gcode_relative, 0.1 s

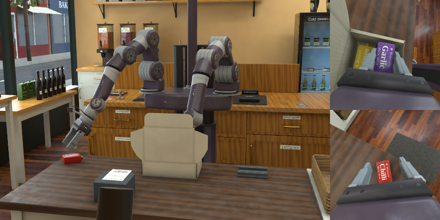R 428 -488 83, 40 -51 -76, -78 -62 1, 79. L 445 -59 64, -5 -65 -76, -100 -1 8, 48. Base. Camera 2122 349 593, -96 -22 -19, -22 98 -1

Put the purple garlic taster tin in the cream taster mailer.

T2 G91 G1 X-3.6 Y-0.2 Z-0.1 A0.0 B0.0 C0.0 S42.1
